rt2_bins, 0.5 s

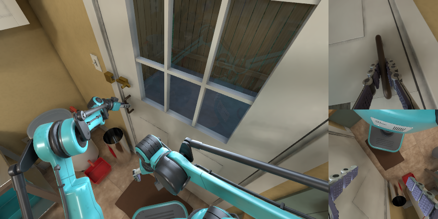R 256 -2 1026, 0 0 -100, 0 100 0, 116. L 774 123 982, 54 -54 -64, 70 71 0, 15. Camera 50 -13 1671, 67 -12 -73, -17 -98 0

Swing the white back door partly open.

0 129 127 128 128 128 128 0 87 162 129 127 127 144 255
